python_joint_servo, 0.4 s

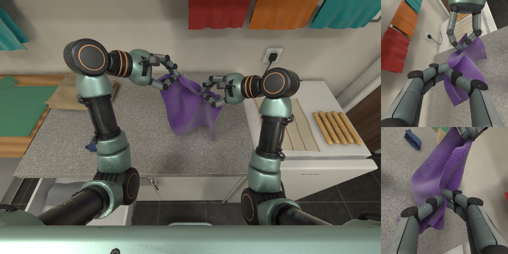R joints 18 -8 120 36 -99 2, 543 -54 415, 47 68 -57, 77 1 64, 0, tips 0 -9 143, 12 4 145, -12 7 146. L joints 28 -7 121 38 -106 10, 548 52 487, 47 -69 -55, -76 0 -65, 0, tips 0 8 143, 12 0 143, -12 -6 145. Torso joints 840. Base. Head 0 56. Camera 125 0 829, 56 0 -83, 0 -100 0
right.servo_j([0.317, -0.138, 2.093, 0.621, -1.727, 0.038])
right.gripper.move(0.000)
right.move_thumb(0.000, -0.009, 0.143)
right.move_index(0.012, 0.004, 0.145)
right.move_middle(-0.012, 0.007, 0.146)
left.servo_j([0.490, -0.129, 2.109, 0.668, -1.845, 0.177])
left.gripper.move(0.000)
left.move_thumb(0.000, 0.008, 0.143)
left.move_index(0.012, 0.000, 0.143)
left.move_middle(-0.012, -0.006, 0.145)
torso.move(0.840)
base.move(0.000, 0.000, 0.000)
head.move(0.000, 0.980)

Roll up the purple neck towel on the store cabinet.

right.move_thumb(0.000, 0.001, 0.138)
right.move_index(0.012, -0.003, 0.141)
right.move_middle(-0.012, -0.004, 0.141)
left.move_thumb(0.000, -0.001, 0.138)
left.move_index(0.012, 0.004, 0.141)
left.move_middle(-0.012, 0.003, 0.141)
